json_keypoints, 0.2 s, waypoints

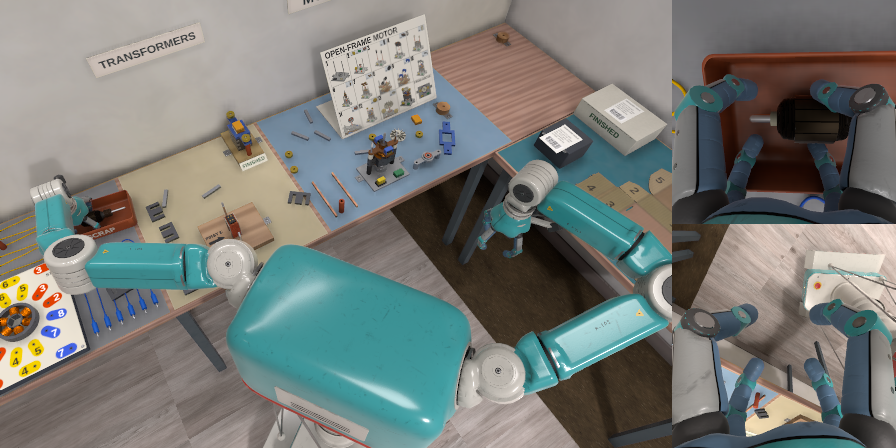R 380 -220 235, 0 1 -100, -74 67 0, 59, tips 0 -37 123, 36 0 123, 0 36 123, -36 0 123. L 104 862 33, 19 29 -94, 98 0 20, 61, tips 0 37 123, 37 0 123, 0 -37 123, -41 0 123. Base. Camera -260 -83 1128, 50 21 -84, 40 -92 1
{"right": {"points": [379.7, -220.8, 355.3, 409.5, -246.4, 235.2, 350.6, -193.3, 235.5], "thumb": [0.0, -36.7, 123.2], "index": [36.2, 0.0, 123.3], "middle": [0.0, 36.1, 123.0], "ring": [-36.1, 0.0, 123.1]}, "left": {"points": [80.9, 828.2, 145.7, 143.5, 862.4, 41.1, 64.6, 862.4, 24.9], "thumb": [0.0, 37.0, 122.9], "index": [36.8, 0.0, 123.2], "middle": [0.0, -37.0, 123.3], "ring": [-41.3, 0.0, 123.1]}, "base": [0.0, 0.0, 0.000]}

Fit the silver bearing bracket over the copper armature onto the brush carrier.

{"right": {"points": [379.6, -221.0, 355.4, 409.5, -246.5, 235.2, 350.5, -193.4, 235.5], "index": [35.9, 0.0, 123.0], "middle": [0.0, 36.2, 123.0], "ring": [-36.2, 0.0, 123.1]}, "left": {"points": [81.4, 828.3, 161.0, 143.9, 862.5, 56.4, 65.2, 862.5, 40.3], "thumb": [0.0, 37.5, 123.6], "index": [37.0, 0.0, 122.8], "middle": [0.0, -37.4, 122.9], "ring": [-37.2, 0.0, 123.1]}}
